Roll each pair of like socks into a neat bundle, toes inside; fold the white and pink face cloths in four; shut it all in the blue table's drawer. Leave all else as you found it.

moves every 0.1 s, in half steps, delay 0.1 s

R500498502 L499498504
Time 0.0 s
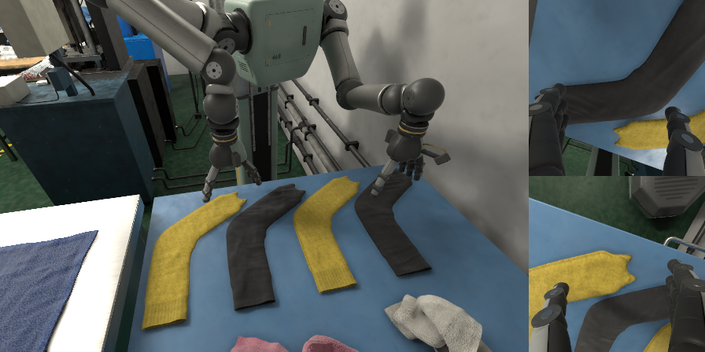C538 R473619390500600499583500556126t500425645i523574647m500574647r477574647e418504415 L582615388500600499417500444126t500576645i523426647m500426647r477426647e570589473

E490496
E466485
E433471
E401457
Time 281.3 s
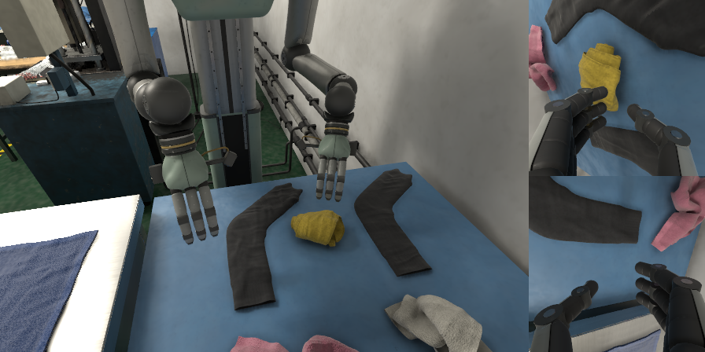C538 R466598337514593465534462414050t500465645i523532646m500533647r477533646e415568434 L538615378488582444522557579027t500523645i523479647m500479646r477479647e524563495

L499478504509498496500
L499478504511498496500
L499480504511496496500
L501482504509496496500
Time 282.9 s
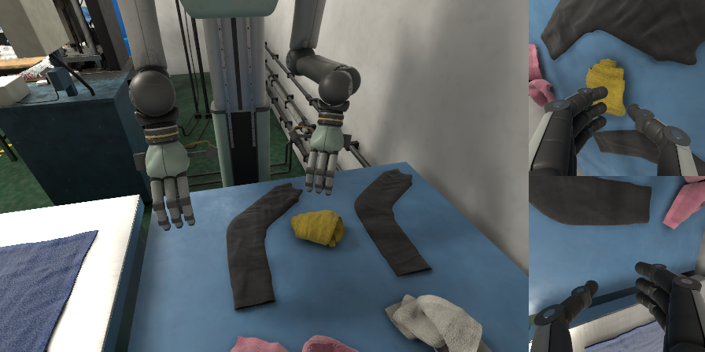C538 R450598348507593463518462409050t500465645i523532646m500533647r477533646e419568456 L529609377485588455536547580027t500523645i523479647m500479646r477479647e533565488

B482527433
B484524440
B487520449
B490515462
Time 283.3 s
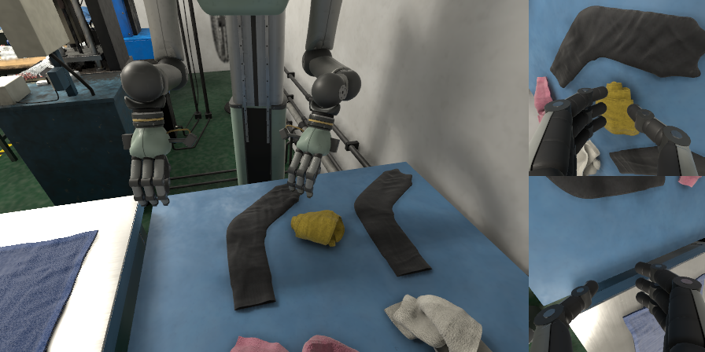C538 R436598363500593462500462407050t500465645i523532646m500533647r477533646e426568474 L519609376476588459551547572027t500523645i523479647m500479646r477479647e544565484

B494509478
hold
hold
hold
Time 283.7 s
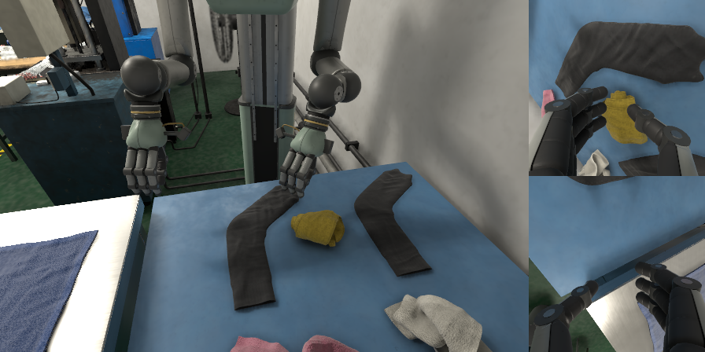C538 R433598368498593462495462408050t500465645i523532646m500533647r477533646e428568477 L517609376474588460555547569027t500523645i523479647m500479646r477479647e546565483

hold
hold
hold
hold
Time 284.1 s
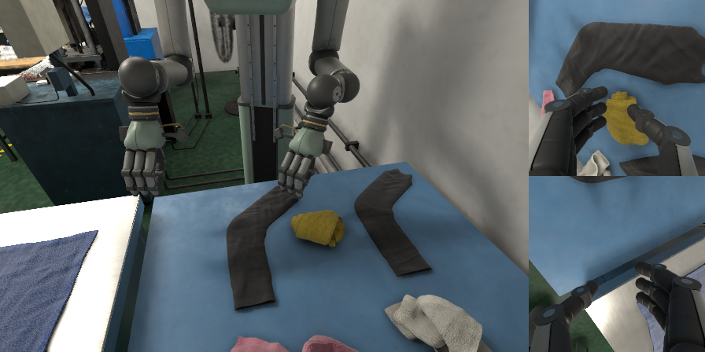C538 R433598368498593462495462407050t500465645i523532646m500533647r477533646e428568477 L516609376474588460555547569027t500523645i523479647m500479646r477479647e546565484

hold
hold
E506500
E526498
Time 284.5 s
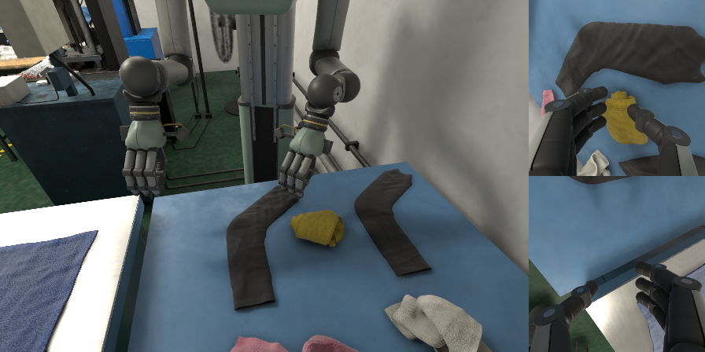C538 R433598368498593462495462407050t500465645i523532646m500533647r477533646e428568477 L516609376474588460555547569027t500523645i523479647m500479646r477479647e546565483

E553495
E573493
E572493
E550495
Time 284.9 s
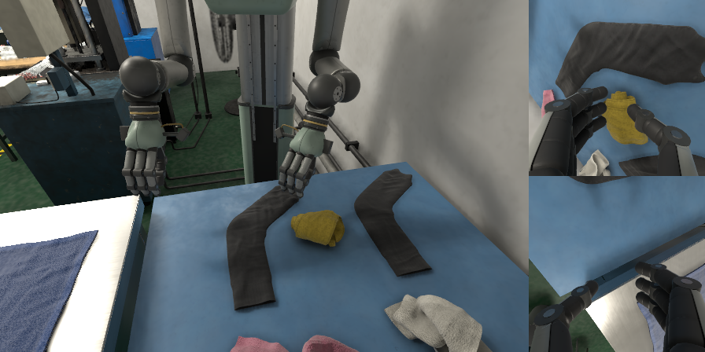C538 R433598368498593462495462407050t500465645i523532646m500533647r477533646e428568477 L516609376474588460555547569027t500523645i523479647m500479646r477479647e546565484

hold
hold
hold
hold
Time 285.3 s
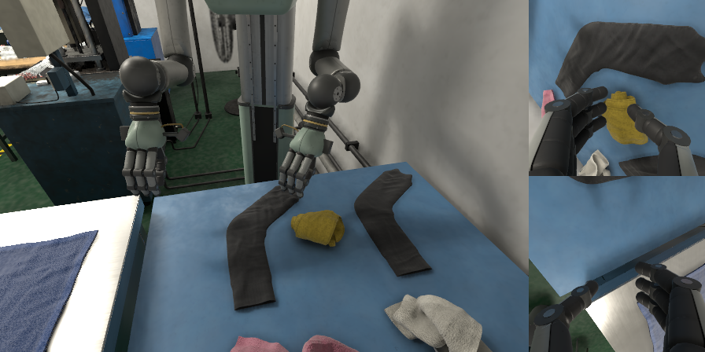C538 R433598368498593462495462407050t500465645i523532646m500533647r477533646e428568477 L516609376474588460555547569027t500523645i523479647m500479646r477479647e546565483

hold
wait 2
Le532502490
Le563502480
Le576500475
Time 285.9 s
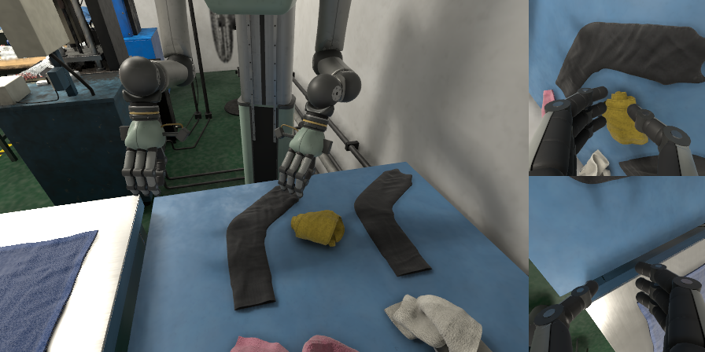C538 R433598368498593462495462407050t500465645i523532646m500533647r477533646e428568477 L516609376475588460555547569027t500523645i523479647m500479646r477479647e553565482

Le576496471
Le577492467
Le577488463
Le576484459
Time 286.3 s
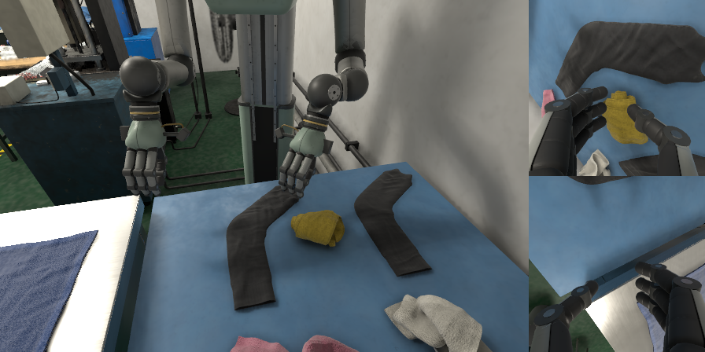C538 R433598368498593462495462407050t500465645i523532646m500533647r477533646e428568477 L516609376475588460555547569027t500523645i523479647m500479646r477479647e570563475

Le574480455
Le571478453
Le569474450
Le565470448
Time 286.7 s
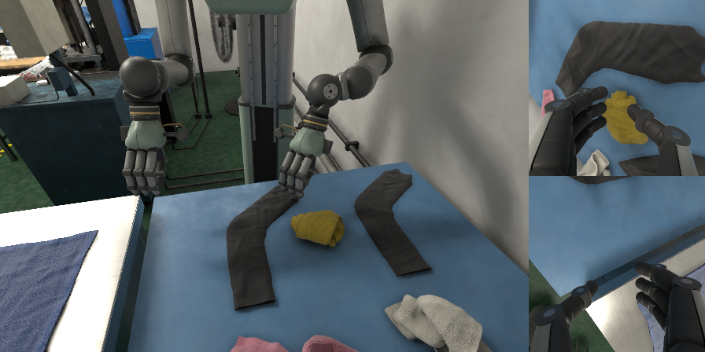C538 R433598368498593462495462407050t500465645i523532646m500533647r477533646e428568477 L516609376475588460555547569027t500523645i523479647m500479646r477479647e586558465

Le559466447
Le555464445
Le549462444
Le546460441
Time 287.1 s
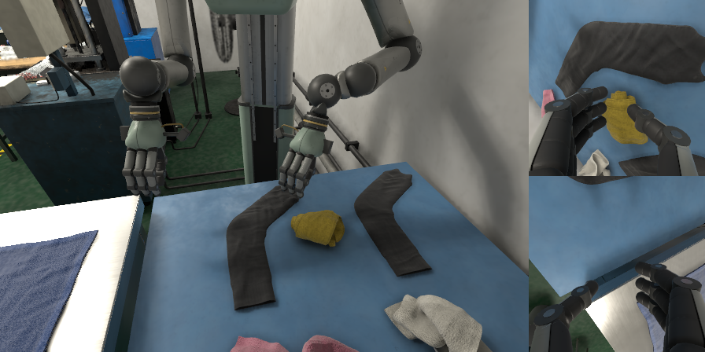C538 R433598368498593462495462407050t500465645i523532646m500533647r477533646e428568477 L516609376474588460555547569027t500523645i523479647m500479646r477479647e598550453

Le540458443
L507498507t500498500i500502500m500502500r500502500e534460452
L534496520503500494500t500497499m500501500r500502499e535462476
L558494532505500489500t500499500i500501500m500499500r500501500
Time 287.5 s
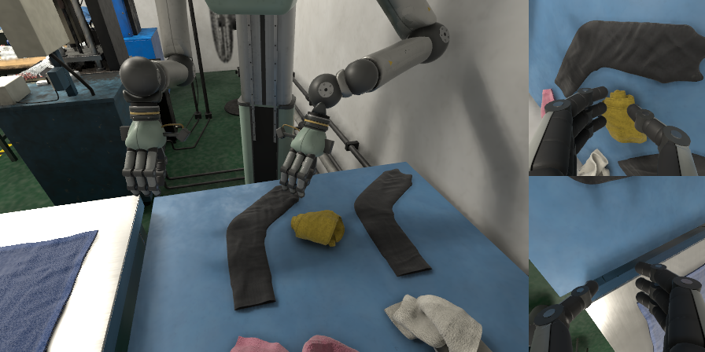C538 R433598368498593463495462407050t500465645i523532646m500533647r477533646e428568477 L519609378476589461556546569025t500522645i523480647m500480646r477480647e607542444

L570492537507498489500t500499500i500501500m500499500r500501500
L568494537507498489500t500494498i500503499m500502499r500503499
L568494537508500487500t500499500i500501500m500502500r500501500
L500498502500500500500t500498499i500502499m500501500r500502499
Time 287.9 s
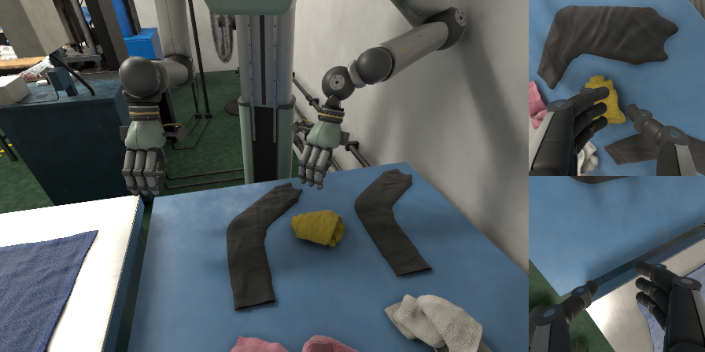C538 R432598368498593462495462407050t500465645i523532646m500533647r477533646e428568477 L529608383481591464558540571021t500519644i523482646m500480646r477482646e612536445

R504498502 Lt500495498i500503499m500502499r500503499
Lt500490497i500505499m500505499r500506499
Lt500490497i500505499r500505499
hold
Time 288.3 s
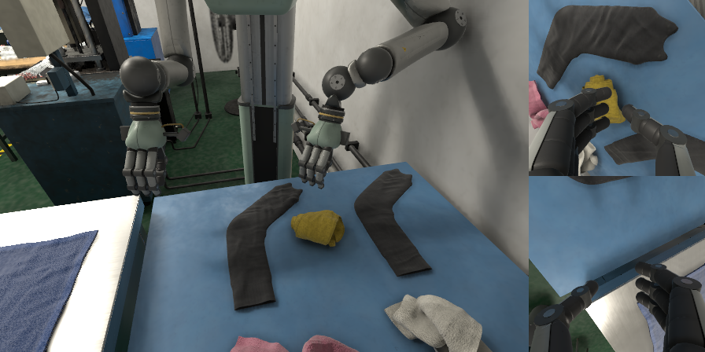C538 R433598368498593462495462407050t500465645i523532646m500533647r477533646e428568477 L529608383481591464557540571011t500512642i523486645m500484645r477486645e612536445

Lt500508503i500495501m500497501r500495501
L498498502e487520521
Le474538543
Lr500497501e465546552
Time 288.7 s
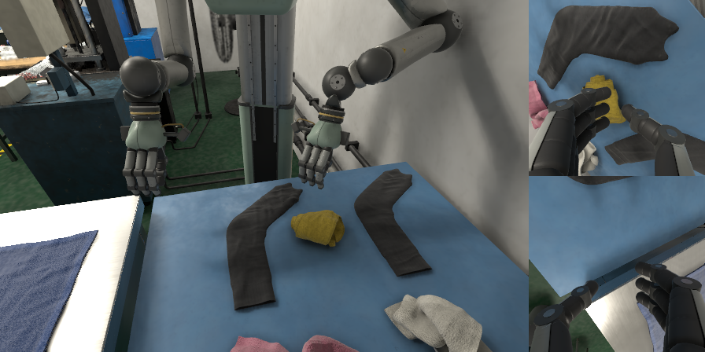C538 R433598368498593462495462407050t500465645i523532646m500533647r477533646e428568477 L529608383480591464557540571019t500518644i523482646m500482646r477482646e610539450

Le459548551
Le453548552
Le447546554
Le443544551
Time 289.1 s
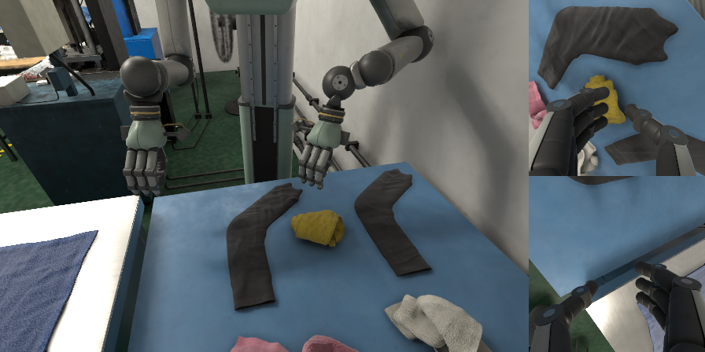C538 R433598368498593462495462407050t500465645i523532646m500533647r477533646e428568477 L529608383480591464557541571021t500520645i523481646m500481646r477481647e600549461

Le437542548
Le432542546
Le428538541
Le423534539
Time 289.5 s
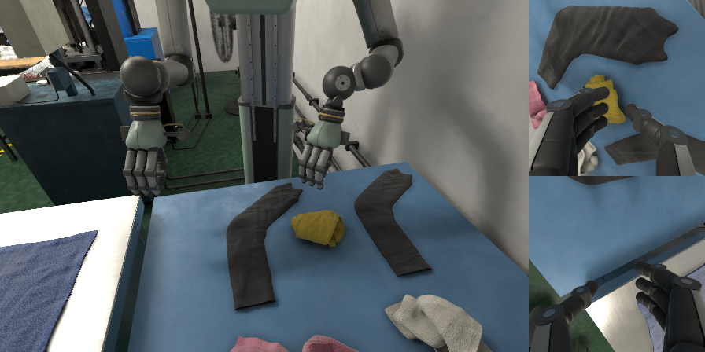C538 R433598368498593462495462407050t500465645i523532646m500533647r477533646e428568477 L529608383480591464557541571022t500520645i523481646m500481646r477481647e586558471

Le421530534
Le439520522
hold
hold
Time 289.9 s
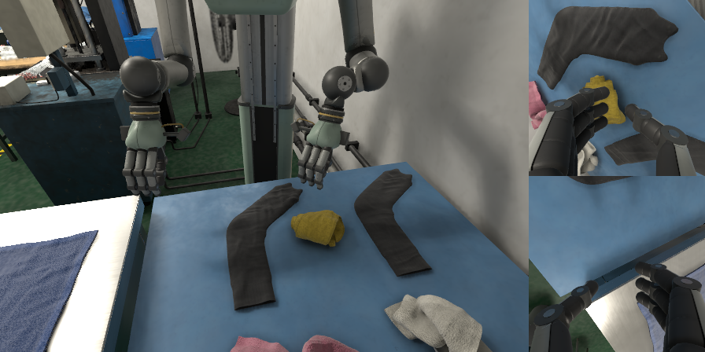C538 R433598368498593462495462407050t500465645i523532646m500533647r477533646e428568477 L529608383481591464557540571022t500520645i523481646m500481646r477481647e574562477

hold
B500500501
B500500508
B500500521
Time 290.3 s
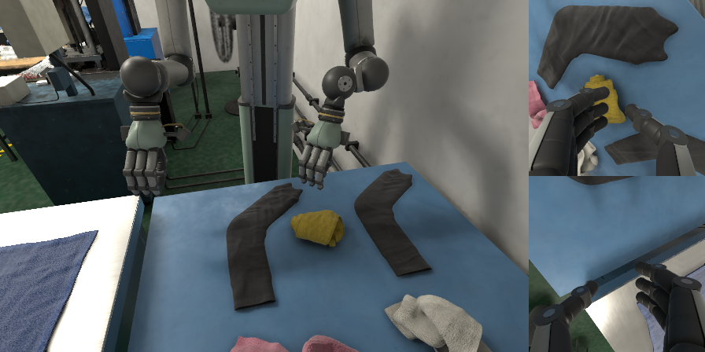C538 R434598367498593462496462407050t500465645i523532646m500533647r477533646e428568477 L530608383481591464557540572022t500520645i523481646m500481646r477481647e574562477

B500500536
B500500549
B500500559
B500500566
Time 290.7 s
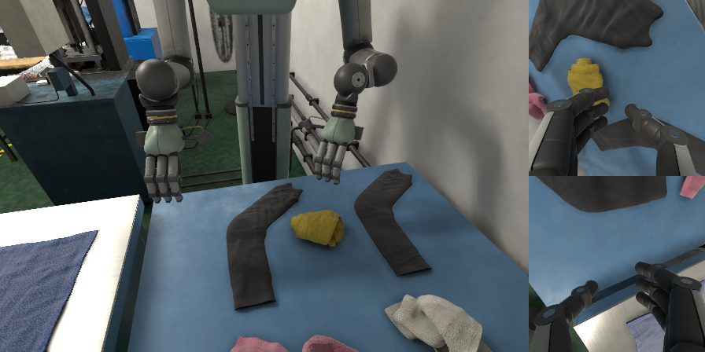C538 R452598360503593463508462408050t500465645i523532646m500533647r477533646e431568468 L544608389486591461546540579022t500520645i523481646m500481646r477481647e575562488

B500500571
B500500573
B500500572
B500500568
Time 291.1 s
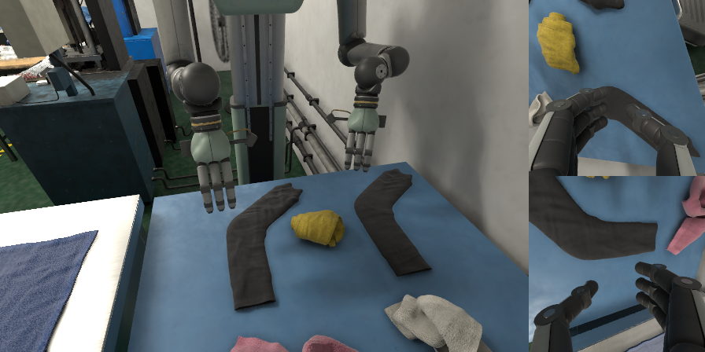C538 R481598355511593464528462412050t500465645i523532646m500533647r477533646e437568455 L564608403495591459528540587022t500520645i523481646m500481646r477481647e573562506

B500500559
B500500551
B500500539
B500500525
